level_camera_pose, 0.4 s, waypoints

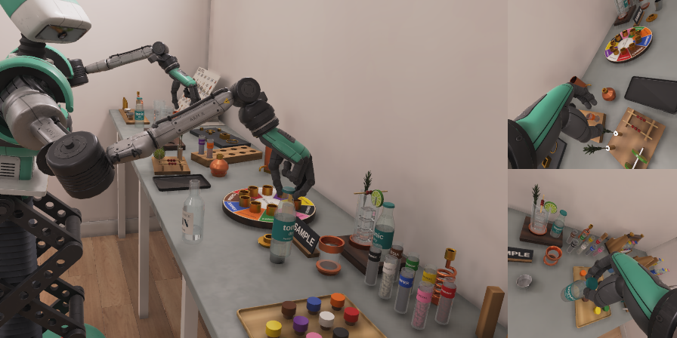R 97 334 924, 1 100 1, 98 0 -17, 16, tips 15 30 124, 24 59 125, 6 63 125, -10 43 56, -22 42 51. L -232 329 1737, 0 100 -1, -96 0 26, 40, tips 15 -19 124, 24 -75 125, 6 -75 125, -10 -40 66, -21 -39 60. Base. Camera 568, 2 30 95, 100 -7 0
R524583481501600501598500483016t500500500i500500500m500500500r500500500l500500500 L442582684500600499404500526040t500500500i500500500m500500500r500500500l500500500 B500500500

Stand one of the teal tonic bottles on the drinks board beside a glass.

R524583481501600501598499483001t502520493i498489496m499491496 Lt500501500l501500499 B495596500
